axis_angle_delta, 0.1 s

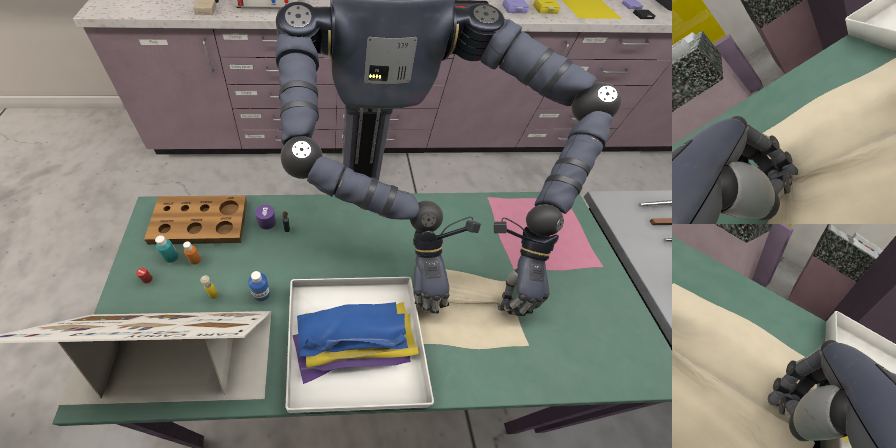R 624 92 16, 10 18 -98, 99 -7 9, 0, tips 15 55 117, 24 52 123, 4 55 123, -13 56 122, -26 56 109. L 636 257 16, 7 -19 -98, -99 8 -9, 0, tips 15 -51 119, 22 -57 125, 3 -56 124, -13 -56 122, -27 -55 109. Base. Camera 978 -198 826, -59 6 -80, 6 100 3

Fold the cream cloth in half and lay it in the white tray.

right position: -0.1 -0.1 -0.2; rotation: 0.43 0.61 -0.67 0.6; thumb: 0.4 1.4 -0.7; index: -0.4 -1.3 -0.5; middle: 0.1 -0.6 -0.2; ring: 0.0 -0.5 -0.1; little: -0.2 -0.2 0.0
left position: -0.2 0.0 -0.3; rotation: -0.23 0.90 0.38 0.5; thumb: 0.5 -2.0 -1.1; index: -0.2 2.1 -0.9; middle: 0.1 0.7 -0.3; ring: 0.1 0.6 -0.3; little: 0.0 0.1 0.0
base: 0.0 0.0 0.0
